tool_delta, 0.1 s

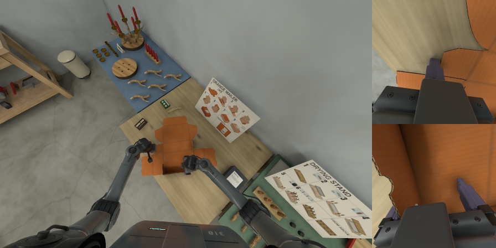R -3 949 44, -18 98 -2, -11 0 99, 93. L -258 953 153, -3 100 0, 99 3 12, 0. Base. Camera 965, 0 93 36, 100 0 0

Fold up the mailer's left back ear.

R498499508504500500501 L500508497500500500500 B500500500
